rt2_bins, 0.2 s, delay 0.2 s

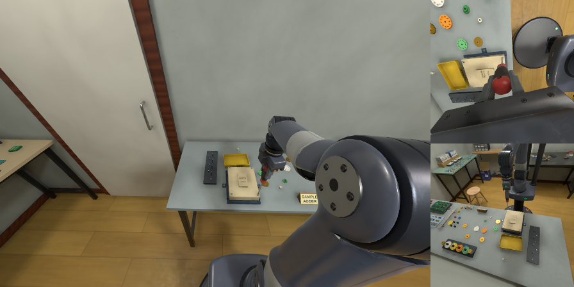R 409 -50 1031, 1 0 -100, -98 -18 -1, 31. Base. Camera 26 155 1505, 77 1 -64, 2 -100 0

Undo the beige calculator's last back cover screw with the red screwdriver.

0 128 128 125 128 128 96 204 128 128 128
